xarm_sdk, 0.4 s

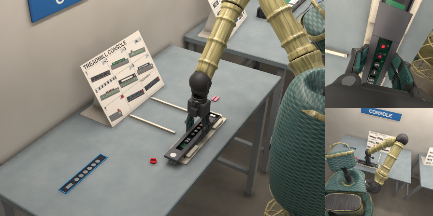R 508 -115 45, 0 0 -100, -98 22 0, 58. Base. Camera 136 1309 1171, 29 -77 -57, -94 -35 0
arm.set_servo_cartesian([507.8, -115.2, 45.2, 179.9, -0.1, -102.6])
arm.set_gripper_position(441)
base.move(0.0, 0.0, 0.0)

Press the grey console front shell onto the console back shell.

arm.set_servo_cartesian([507.9, -115.5, 46.0, 179.6, -0.4, -102.6])
arm.set_gripper_position(370)
